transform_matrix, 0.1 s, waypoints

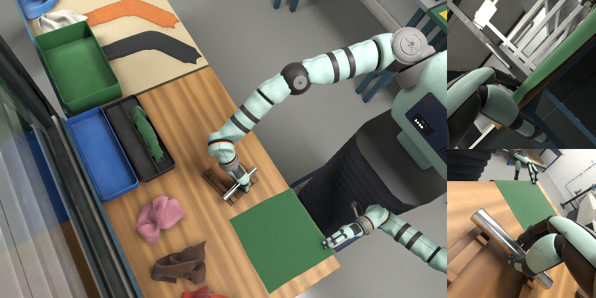R 546 -205 834, 0 1 -100, -26 97 1, 16, tips 13 26 103, 18 54 105, 3 55 105. L 367 107 774, 77 -1 -64, -64 1 -77, 79, tips 13 7 104, 18 -85 105, 4 -85 105. Base. Camera 855 40 1938, -27 -31 -91, -86 49 8
right matrix: -0.966 -0.260 0.002 0.546 -0.260 0.966 0.007 -0.205 -0.004 0.006 -1.000 0.834; gripper: 0.016; thumb: 0.013 0.026 0.103; index: 0.018 0.054 0.105; middle: 0.003 0.055 0.105
left matrix: -0.014 -0.635 0.772 0.367 -1.000 0.009 -0.010 0.107 -0.001 -0.772 -0.635 0.774; gripper: 0.079; thumb: 0.013 0.007 0.104; index: 0.018 -0.085 0.105; middle: 0.004 -0.085 0.105
base: 0.000 0.000 0.000

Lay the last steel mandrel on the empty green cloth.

right matrix: -0.966 -0.260 0.002 0.546 -0.260 0.966 0.007 -0.203 -0.004 0.006 -1.000 0.857; gripper: 0.001; thumb: 0.016 0.054 0.091; index: 0.017 0.035 0.097; middle: 0.004 0.046 0.102
left matrix: -0.013 -0.648 0.762 0.367 -1.000 0.010 -0.009 0.108 -0.002 -0.762 -0.648 0.771; gripper: 0.066; thumb: 0.013 0.006 0.105; index: 0.018 -0.079 0.107; middle: 0.003 -0.079 0.106
base: 0.000 0.001 0.000
